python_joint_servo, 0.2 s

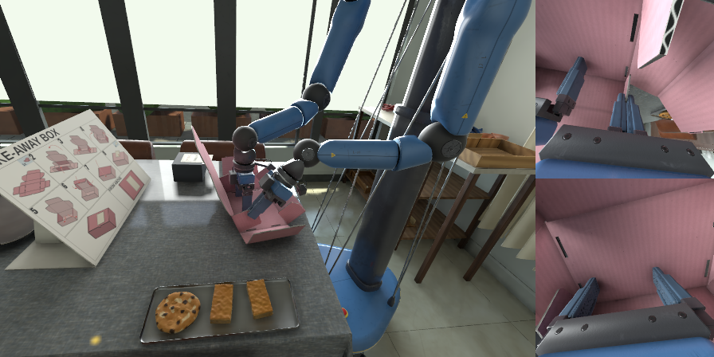R joints -24 15 64 0 -79 23, 480 -37 15, 1 0 -100, -2 100 0, 93. L joints -23 -10 95 -17 -50 30, 480 103 70, 62 -1 -78, 0 100 -2, 3. Torso joints 760. Base. Camera 627 643 489, -28 -83 -48, -96 29 7
right.servo_j([-0.420, 0.270, 1.113, -0.006, -1.374, 0.397])
right.gripper.move(0.093)
left.servo_j([-0.396, -0.179, 1.660, -0.303, -0.867, 0.522])
left.gripper.move(0.003)
torso.move(0.760)
base.move(0.000, 0.000, 0.000)

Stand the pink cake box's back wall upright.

right.servo_j([-0.425, 0.282, 1.076, -0.029, -1.348, 0.420])
right.gripper.move(0.094)
left.servo_j([-0.395, -0.171, 1.636, -0.272, -0.894, 0.475])
left.gripper.move(0.000)
torso.move(0.759)
base.move(0.000, 0.000, -0.001)
